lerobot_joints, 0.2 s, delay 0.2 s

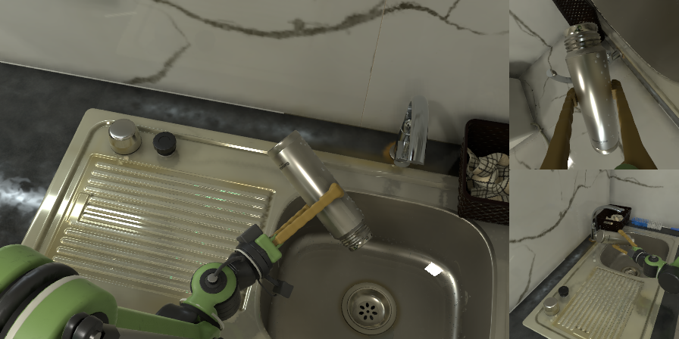R joints 16 22 161 -92 17 28, 682 -259 137, 84 -55 0, 23 36 -90, 65. Torso joints 136. Camera 107 -288 1103, 52 14 -84, 24 -97 -2
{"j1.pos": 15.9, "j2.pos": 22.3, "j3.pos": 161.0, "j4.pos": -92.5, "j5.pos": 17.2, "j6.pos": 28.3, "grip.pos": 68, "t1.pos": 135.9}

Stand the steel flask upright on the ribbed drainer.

{"j1.pos": 15.8, "j2.pos": 22.2, "j3.pos": 160.9, "j4.pos": -92.0, "j5.pos": 17.2, "j6.pos": -14.4, "grip.pos": 36, "t1.pos": 136.0}
